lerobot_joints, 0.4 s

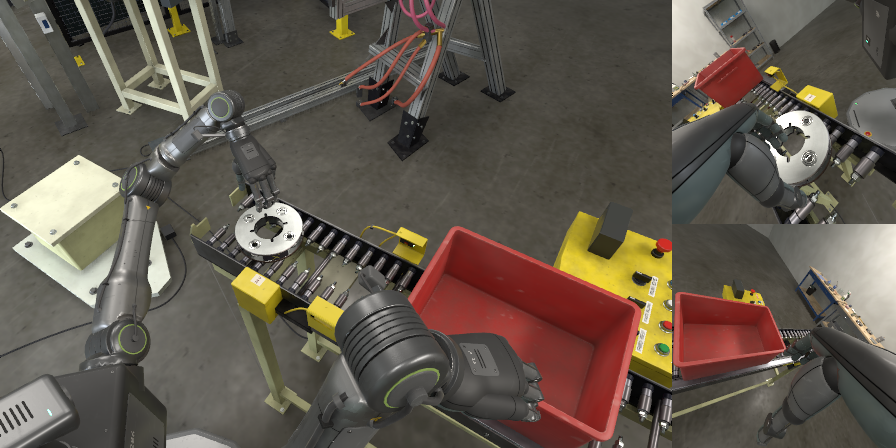R joints 132 20 21 15 -115 14, 679 -103 403, 0 0 -100, 100 0 0, 114, tips 18 -13 147, 25 124 148, 5 125 149, -15 125 145, -33 123 122. L joints 37 98 81 131 -107 -43, 435 589 93, -8 -4 -100, -45 89 0, 78, tips 18 0 148, 25 -98 149, 5 -95 149, -15 -98 145, -22 -39 76. Torso joints 456. Camera 496 -261 971, 12 62 -77, 98 -21 -2
{"right_j1.pos": 131.6, "right_j2.pos": 20.4, "right_j3.pos": 21.4, "right_j4.pos": 14.8, "right_j5.pos": -114.6, "right_j6.pos": 13.6, "right_grip.pos": 100, "right_thumb_x.pos": 17.7, "right_thumb_y.pos": -12.7, "right_thumb_z.pos": 147.0, "right_index_x.pos": 25.1, "right_index_y.pos": 124.1, "right_index_z.pos": 148.4, "right_middle_x.pos": 4.7, "right_middle_y.pos": 124.6, "right_middle_z.pos": 149.1, "right_ring_x.pos": -14.9, "right_ring_y.pos": 125.1, "right_ring_z.pos": 144.7, "right_little_x.pos": -33.4, "right_little_y.pos": 122.9, "right_little_z.pos": 122.4, "left_j1.pos": 37.5, "left_j2.pos": 97.7, "left_j3.pos": 80.7, "left_j4.pos": 131.1, "left_j5.pos": -107.2, "left_j6.pos": -43.1, "left_grip.pos": 69, "left_thumb_x.pos": 17.7, "left_thumb_y.pos": -0.1, "left_thumb_z.pos": 148.1, "left_index_x.pos": 24.9, "left_index_y.pos": -97.8, "left_index_z.pos": 149.1, "left_middle_x.pos": 4.9, "left_middle_y.pos": -94.7, "left_middle_z.pos": 149.1, "left_ring_x.pos": -15.2, "left_ring_y.pos": -98.3, "left_ring_z.pos": 145.1, "left_little_x.pos": -21.8, "left_little_y.pos": -38.7, "left_little_z.pos": 76.4, "t1.pos": 455.8}

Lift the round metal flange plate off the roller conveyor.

{"right_j1.pos": 131.6, "right_j2.pos": 20.4, "right_j3.pos": 21.5, "right_j4.pos": 14.8, "right_j5.pos": -114.7, "right_j6.pos": 13.6, "right_grip.pos": 100, "right_thumb_x.pos": 17.7, "right_thumb_y.pos": -12.6, "right_thumb_z.pos": 147.0, "right_index_x.pos": 25.1, "right_index_y.pos": 124.1, "right_index_z.pos": 148.4, "right_middle_x.pos": 4.7, "right_middle_y.pos": 124.6, "right_middle_z.pos": 149.1, "right_ring_x.pos": -14.9, "right_ring_y.pos": 125.1, "right_ring_z.pos": 144.7, "right_little_x.pos": -33.4, "right_little_y.pos": 122.9, "right_little_z.pos": 122.4, "left_j1.pos": 35.5, "left_j2.pos": 95.0, "left_j3.pos": 82.4, "left_j4.pos": 133.3, "left_j5.pos": -108.1, "left_j6.pos": -49.3, "left_grip.pos": 69, "left_thumb_x.pos": 17.4, "left_thumb_y.pos": 0.0, "left_thumb_z.pos": 147.5, "left_index_x.pos": 25.4, "left_index_y.pos": -98.5, "left_index_z.pos": 149.3, "left_middle_x.pos": 4.8, "left_middle_y.pos": -95.0, "left_middle_z.pos": 148.9, "left_ring_x.pos": -15.3, "left_ring_y.pos": -98.6, "left_ring_z.pos": 145.3, "left_little_x.pos": -22.4, "left_little_y.pos": -40.3, "left_little_z.pos": 74.4, "t1.pos": 455.8}
